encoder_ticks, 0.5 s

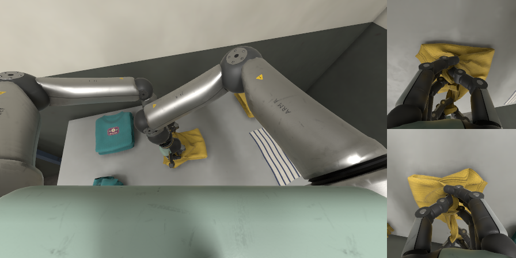R joints 89 -17 -118 92 -73 -1 94, 357 80 896, 4 -18 -98, -26 95 -19, 0, tips 0 -3 142, 23 -5 142, 0 14 148, -23 -1 143. L joints 80 37 -105 105 -61 -12 -99, 476 117 895, 5 -17 -98, 27 -95 18, 0, tips 0 2 141, 23 5 142, 0 -14 148, -23 -2 144. Torso joints 840. Base. Head 0 60. Camera 122 2 1549, 49 0 -87, 0 -100 0
3061,1856,705,3094,1216,2036,3114,0,0,-3,142,23,-5,142,0,14,148,-23,-1,143,2959,2463,850,3245,1356,1913,923,0,0,2,141,23,5,142,0,-14,148,-23,-2,144,840,0,0,2048,2049,2732

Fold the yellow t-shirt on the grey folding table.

3013,1804,667,3013,1227,2024,3099,0,0,13,132,23,-5,142,0,-6,140,-23,-5,142,2920,2491,832,3228,1411,1892,864,0,0,-12,133,23,5,142,0,5,140,-23,4,141,840,0,0,2048,2049,2731
